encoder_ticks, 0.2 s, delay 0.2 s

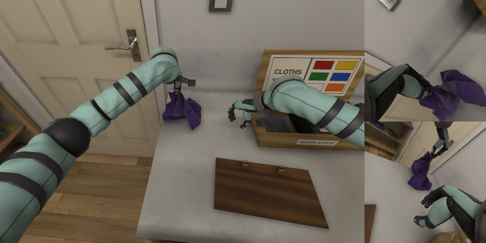R joints 66 55 -52 97 88 -68 31, 572 -142 132, 0 1 -100, 76 65 0, 30, tips 12 18 104, 17 61 105, 4 61 105. L joints 74 27 -41 72 58 -90 70, 682 75 170, 9 0 -100, -99 7 -9, 0, tips 11 -33 105, 18 -39 104, 3 -40 106. Torso joints 221. Base. Head 5 38. Camera 160 7 564, 68 7 -73, 9 -100 -1
2799,2677,1451,3154,3050,1275,2405,30,12,18,104,17,61,105,4,61,105,2892,2352,1579,2862,2713,1026,2842,0,11,-33,105,18,-39,104,3,-40,106,221,0,0,2048,2105,2481

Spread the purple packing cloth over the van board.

2800,2677,1451,3155,3050,1275,2406,30,13,18,104,17,61,105,4,61,105,2942,2404,1469,2864,2777,1084,2880,0,16,-62,90,15,-23,95,5,-29,99,220,0,0,2048,2105,2481
